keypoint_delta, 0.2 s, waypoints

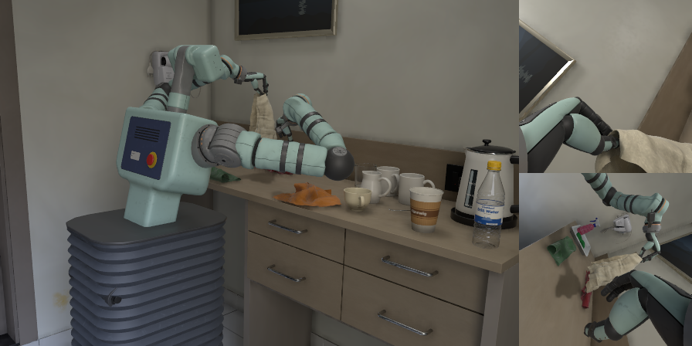R 97 222 1717, 17 86 49, -45 -37 81, 46, tips 13 10 105, 18 69 105, 3 69 105. L 25 78 1969, 44 84 31, -78 53 -32, 0, tips 13 -29 105, 15 -39 104, 4 -38 106. Base. Camera 1259, 0 20 98, 100 -2 0

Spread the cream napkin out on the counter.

R485500509515497497507497504t500500500i500500500m500500500 L501497501493500511490499516t502481493i502509497m500505497 B500500500
